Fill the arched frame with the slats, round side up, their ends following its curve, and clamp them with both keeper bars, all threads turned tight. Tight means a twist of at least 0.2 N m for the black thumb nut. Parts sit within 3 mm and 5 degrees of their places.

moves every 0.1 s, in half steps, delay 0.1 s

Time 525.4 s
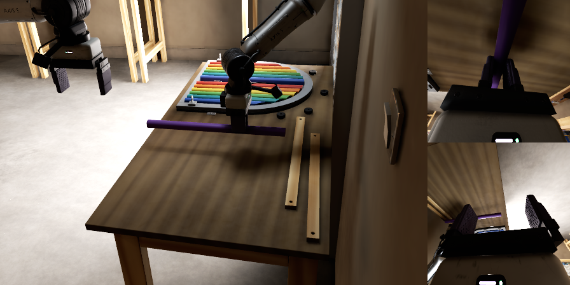C531 R423598475500600500403500523094e349552508 L511649520501600500477500403021e568547536

L532496605501500498500
L532498605
L532498605
L532496605
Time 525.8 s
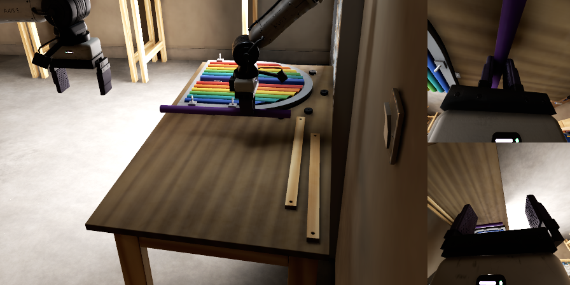C531 R423598475500600500403500523094e349552508 L518648543502600500477500403021e572542543

L532496605
L532498605501500498500
L532498605
L530496602
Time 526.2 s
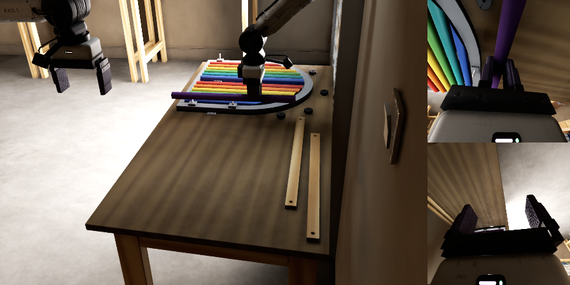C531 R423598475500600500403500523094e349552508 L525648567502600500477500403021e574540549

L532496603
L532498605499500497500
L532498605
L530496604e497516535
